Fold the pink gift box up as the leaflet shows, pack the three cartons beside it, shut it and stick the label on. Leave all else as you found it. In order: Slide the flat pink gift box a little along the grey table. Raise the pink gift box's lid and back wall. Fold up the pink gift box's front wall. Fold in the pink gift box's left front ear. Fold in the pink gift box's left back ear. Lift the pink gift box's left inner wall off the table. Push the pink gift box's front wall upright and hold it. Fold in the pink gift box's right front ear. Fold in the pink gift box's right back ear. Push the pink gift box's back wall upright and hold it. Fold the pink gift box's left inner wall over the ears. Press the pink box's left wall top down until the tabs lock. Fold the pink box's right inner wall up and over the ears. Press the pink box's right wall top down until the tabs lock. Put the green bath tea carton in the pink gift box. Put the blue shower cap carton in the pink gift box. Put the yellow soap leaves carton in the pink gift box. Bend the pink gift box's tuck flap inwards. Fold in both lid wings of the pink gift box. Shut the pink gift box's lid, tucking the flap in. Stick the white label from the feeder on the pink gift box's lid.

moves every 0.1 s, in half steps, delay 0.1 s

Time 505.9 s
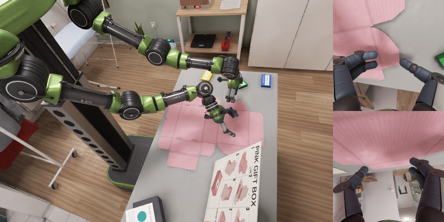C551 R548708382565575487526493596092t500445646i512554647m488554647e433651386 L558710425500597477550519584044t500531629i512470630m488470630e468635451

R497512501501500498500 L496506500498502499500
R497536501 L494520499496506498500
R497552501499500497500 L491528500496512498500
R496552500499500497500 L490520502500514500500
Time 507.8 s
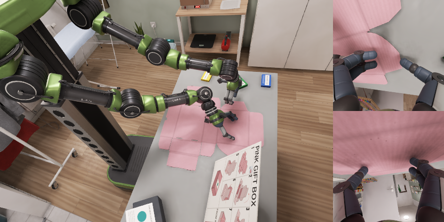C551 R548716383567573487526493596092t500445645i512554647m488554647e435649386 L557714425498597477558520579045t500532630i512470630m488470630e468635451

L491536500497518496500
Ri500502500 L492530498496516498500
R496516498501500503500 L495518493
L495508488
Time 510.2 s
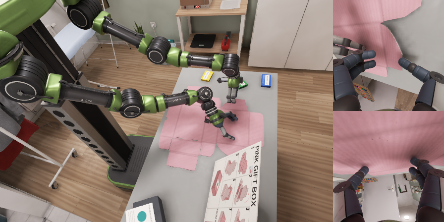C551 R548716382567573487527493596092t500446646i512556647m488554647e435649386 L558710423500592460542536583045t500529631i512467632m488467632e469635455

R471442499521514511500t500501500i500498499 L497530510446486496500
R441434496539520520500t500503499i500493499m500495500 L495508506457498496500
R406444498556518527500i500497499 L495496502475504496500
R383460499566512530500t500504500i500495500m500495500 L493496501490506497500
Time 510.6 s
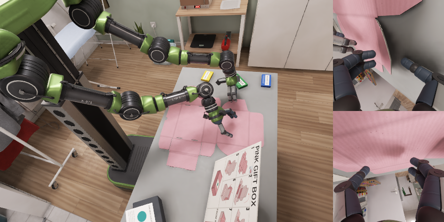C551 R545709383561579490534485593088t500448646i512554647m488552647e432652385 L559715425505575434535561571050t500534631i512467632m488467632e467641464

R368480505564502525500t500501500i500499500m500499500
R367490509554496517500t500506500i500495500m500496500
R371498514539494507500t500502500 L496498498500500500500
R382502517527494501500t500505500m500496500
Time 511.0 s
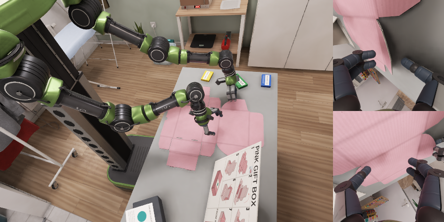C551 R524704384549585517541460582080t500452645i512550646m488548647e419663377 L559715425504571430537564568050t500534631i512467632m488467632e467641466

R400506518514496494500t500511499i500491500m500491500 L496496500
R418508518505498491500t500502500i500498500m500499500
R432508518496498486500t500498500i500498500m500499500
R438510519489498483500t500495500i500500501
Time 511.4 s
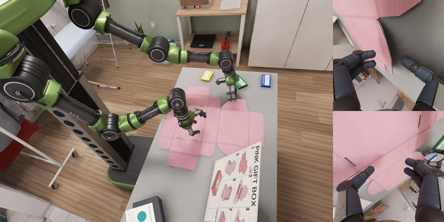C551 R506705387550582528538450578065t500460645i512543646m488542647e402672374 L559715425504571430537564567050t500534631i512467632m488467632e467641466

R437512521485498476500t500498500i500499500
R436514523480498474500t500501500i500499500m500499500
R432512530470498471500i500498500
R431514536460496472500t500501500i500499500
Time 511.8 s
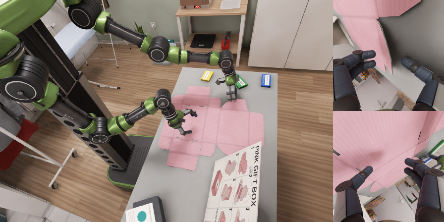C551 R496707390559577522532452582070t500456645i512543647m488543647e386676374 L559715425504571430537564567050t500534631i512467632m488467632e467641466

R433518546447498477500t500504500i500497500m500497500 L497498501500498500500
R439526552439502479500t500501500i500499500m500499500
R454538544444506482500t500504500i500497500m500497500 L498498499502498501500
R470548532456506484500t500499500i500499500m500500501
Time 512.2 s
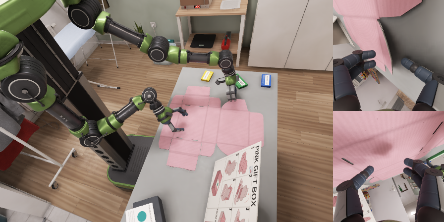C551 R485710397570571502525473593066t500459645i512541647m488541647e375677373 L559715425505571430536564568050t500534631i512467632m488467632e467641466

R484548517474504489500i500500499m500501500 L498498499504498500500
R492542507i500501500m500501500 L496500498
R496526500 L496498498503500499500
hold
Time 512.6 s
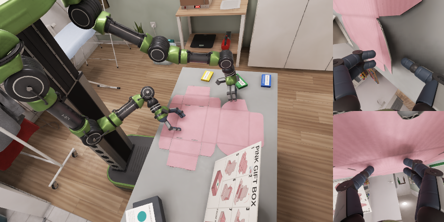C551 R482716401576564486527490596066t500458645i512540646m488541647e375677374 L559715425505573431536563569050t500534631i512467632m488467632e467640465

L498500499
hold
hold
Rt500499501
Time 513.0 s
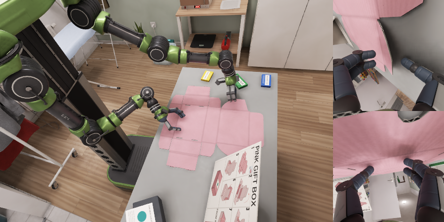C551 R482716401577563486526490596066t500458645i512541646m488541647e375677374 L559715425505573432536563569050t500534631i512467632m488467632e468640465

hold
Ri500501501 L497498496
Rt500499501 L491498475495502497500
L485496451489504494500
L477492436481504492500
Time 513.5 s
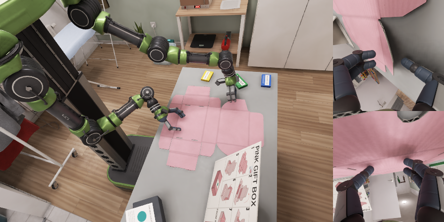C551 R482716401576563485527490596066t500458645i512541646m488541647e375677374 L558715423505572431537563568050t500534631i512467632m488467632e467641465

Rt500499501i500501501 L474482437475504491500t500501502i500499502m500499502
L473470452472508490500
L474456468469512486500t500503505i500497504m500497504
L473444486474518482500
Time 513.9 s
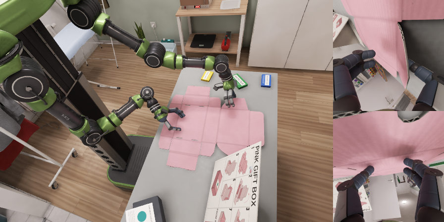C551 R482716401576563485527490596066t500459646i512541647m488541647e375677374 L554711413506561421543570558054t500537633i512466634m488466634e461647464

L469436499477522479500t500503506i500496505m500496505
L463430510483526477500t500502507i500496505m500496505
Ri500502501 L456426515485530476500t500502507i500496505m500496505
R496520498503498504500t500499500 L450426519489534474500t500501508i500496506m500496506
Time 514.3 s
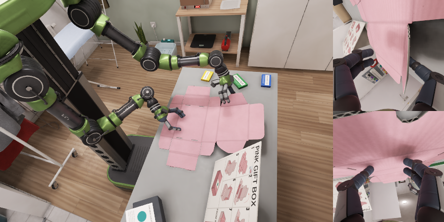C551 R482716401576563485527490596066t500458646i512540647m488541647e375677374 L549701414503551414557570543068t500546640i512461640m488461640e453656468

L443430522490536472500t500498507i500496506m500496506
L436438523492536469500t500498506i500496505m500496505
L431444525492536469500t500498504i500495503m500495503
Ri500503501 L425452526494538468500t500496502i500496501m500496501
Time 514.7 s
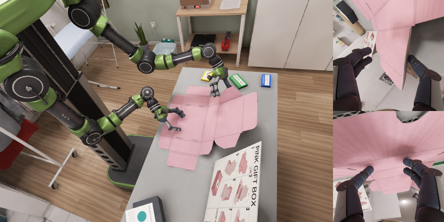C551 R482716401577562485527490596066t500457646i512540647m488541647e375677374 L539689418494547412575560526081t500553648i512455646m488455646e446662471

Ri500504500 L421458526496538469500t500505499i500503500m500503500
L418468527496538469500t500499499i500508500m500508500
L418474527498538470500t500498499
L417482529497538471500t500495498i500490500m500490500
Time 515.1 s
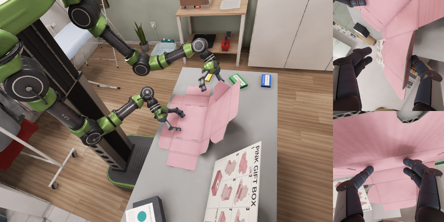C551 R482716401577562485527490596066t500458645i512540647m488541647e375677374 L526682423484547413589545508085t500560647i512458647m488457647e437667475

L417488529500538475500t500497499i500485500m500485500
Ri500504501 L418494527500536478500t500497499i500485500m500485500
L419498525501536480500
Ri500505501 L420506523501534485500t500499500i500494499m500494499
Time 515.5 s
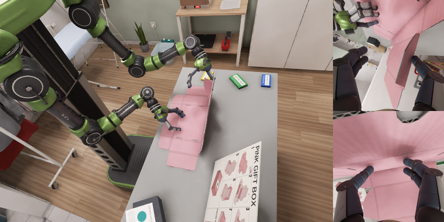C551 R482716401577562485527490596066t500458645i512540647m488541647e375677374 L513680429475551418595530489098t500560645i512445647m488445647e428671477

L420510523499532488500t500500501i500495500m500495500
L421516522500530496500t500502501i500494500m500494500
L424520519500528500500t500502501
L448516513501520503500t500500501
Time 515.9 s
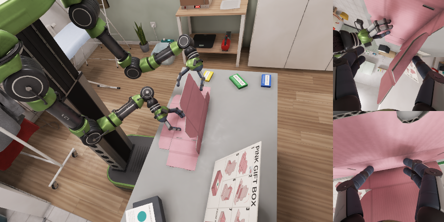C551 R482716401577562485527490596066t500458645i512540647m488541647e375677374 L499682433464553423593524473108t500564645i512439647m488439647e421673478

Ri500506500 L472510506501512503500
hold
Lt500497502
hold
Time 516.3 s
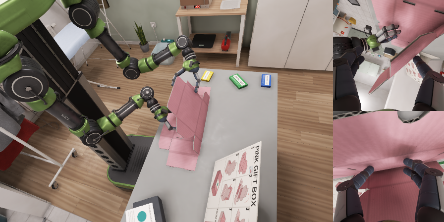C551 R482716401577562485527490596066t500458645i512541647m488541647e375677374 L494684434459553426591525467110t500565645i512437647m488437647e418674479

hold
hold
R496520498 L473512504502508505500t500500501i500499500m500499500
L450526510503514511500t500501500
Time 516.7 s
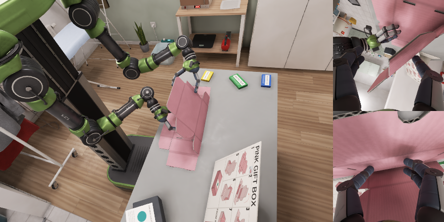C551 R482716401577562485527490596066t500458645i512541646m488541647e375677374 L494684434459553426591525467109t500564646i512437647m488437647e419674479

L436538514504514518500
L443540513506510519500i500499500m500499500
L463530510503506515500
L487512502501502507500t500498500i500501500m500501500
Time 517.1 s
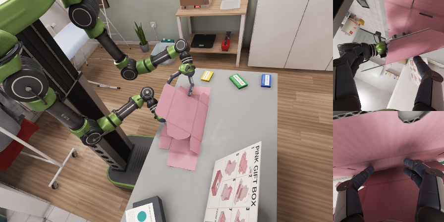C551 R482716401577562485527490596066t500458645i512541646m488541647e375677374 L485690437449551430586534462113t500566646i512436647m488436647e415675479

L529482488491492491500t500497501i500503501m500503501
L565456475485484476500t500490502i500508501m500508501
L583450467483478473500t500482503i500514502m500514502
Rt500498501 L583460467485476481500t500482502i500514502m500514502
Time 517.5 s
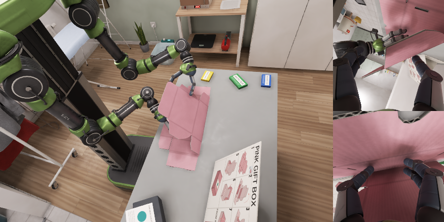C551 R482716401577562485527490596066t500458645i512541646m488541647e375677374 L490686435455550426590527464104t500561647i512441648m488441648e415675479

L577476466489474492500t500492501i500506501m500506501
L574484467491472500500t500494499i500506499m500506499
R496520498i500505501 L574490467492472507500t500495499i500505499m500505499
L574494467494470511500t500494499i500505499m500505499
